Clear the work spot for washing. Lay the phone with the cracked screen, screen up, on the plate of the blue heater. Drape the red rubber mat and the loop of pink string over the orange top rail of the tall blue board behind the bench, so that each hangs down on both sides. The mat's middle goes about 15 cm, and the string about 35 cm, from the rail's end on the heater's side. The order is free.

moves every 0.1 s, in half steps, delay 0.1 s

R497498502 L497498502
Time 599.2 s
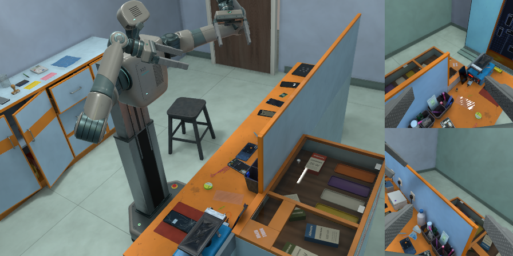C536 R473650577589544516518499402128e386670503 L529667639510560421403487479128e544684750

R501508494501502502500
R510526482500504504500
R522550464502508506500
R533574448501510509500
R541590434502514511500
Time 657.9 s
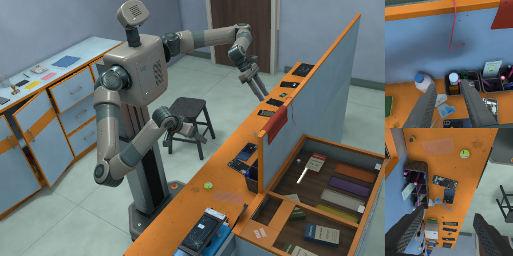C536 R474736558537579549420500561090e383736514 L563744638546583469445500417044e547694742

done
